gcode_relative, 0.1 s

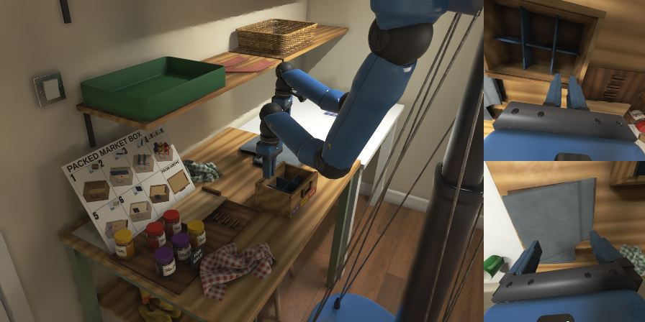R 526 -378 177, 0 0 -100, 0 100 0, 94. L 444 -54 128, 0 0 -100, 13 99 0, 16. Base. Camera 9 1023 815, 39 -78 -48, -89 -45 0

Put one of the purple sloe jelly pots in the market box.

T1 G91 G1 X-4.6 Y-5.2 Z-0.1
M100 (base) 4.6 4.6 0.0
